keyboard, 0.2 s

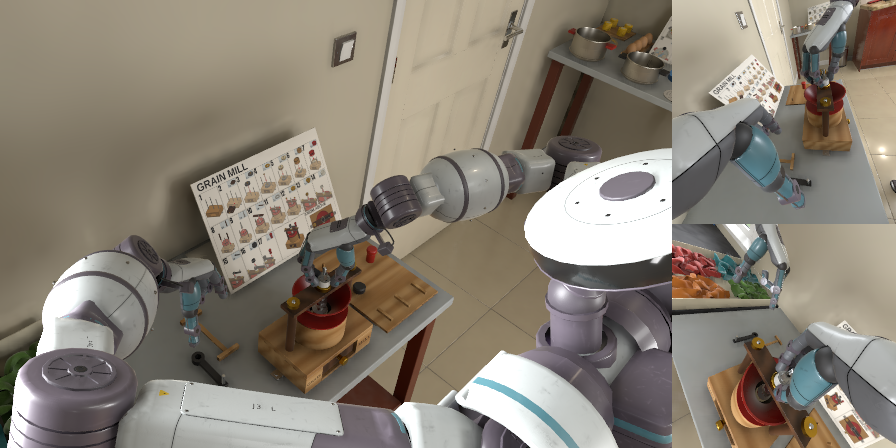R 81 992 978, 0 100 -1, -98 0 19, 20, tips 21 37 153, 34 78 154, 9 78 154. L -151 996 857, 27 96 -8, -29 1 -96, 75, tips 22 7 154, 22 -123 155, 8 -55 93. Base. Camera 1992, 7 65 76, 99 -11 0

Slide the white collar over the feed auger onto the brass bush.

R> d1 thumb 0 -1 -1 index 0 1 0 L> a1 f14 w3 i1 e2 j2 x14 thumb 0 -7 0 index 0 7 1
